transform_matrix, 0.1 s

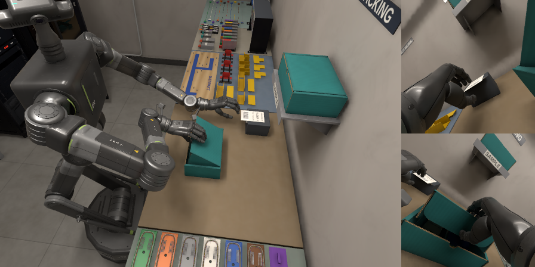R 447 -45 972, 55 -11 -83, 81 -15 56, 45, tips 15 17 124, 21 77 126, 4 77 126, -12 76 121, -27 87 110. L 642 151 931, 80 -15 -58, -57 11 -82, 34, tips 15 -22 125, 21 -71 125, 4 -72 125, -12 -72 122, -27 -74 109. Base. Camera 398 -736 1733, 6 69 -72, 100 -7 2
right matrix: 0.182 0.814 0.551 0.447 0.983 -0.147 -0.108 -0.045 -0.007 0.562 -0.827 0.972; gripper: 0.045; thumb: 0.015 0.017 0.124; index: 0.021 0.077 0.126; middle: 0.004 0.077 0.126; ring: -0.012 0.076 0.121; little: -0.027 0.087 0.110
left matrix: -0.191 -0.565 0.802 0.642 -0.982 0.113 -0.154 0.151 -0.004 -0.817 -0.577 0.931; gripper: 0.034; thumb: 0.015 -0.022 0.125; index: 0.021 -0.071 0.125; middle: 0.004 -0.072 0.125; ring: -0.012 -0.072 0.122; little: -0.027 -0.074 0.109
base: 0.000 0.000 0.000

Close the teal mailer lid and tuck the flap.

right matrix: 0.183 0.758 0.626 0.441 0.983 -0.138 -0.120 -0.044 -0.005 0.637 -0.771 0.958; gripper: 0.030; thumb: 0.016 0.022 0.124; index: 0.021 0.074 0.126; middle: 0.004 0.076 0.125; ring: -0.012 0.074 0.121; little: -0.027 0.089 0.109
left matrix: -0.191 -0.566 0.802 0.642 -0.982 0.113 -0.154 0.151 -0.003 -0.817 -0.577 0.931; middle: 0.004 -0.071 0.125; little: -0.028 -0.074 0.109
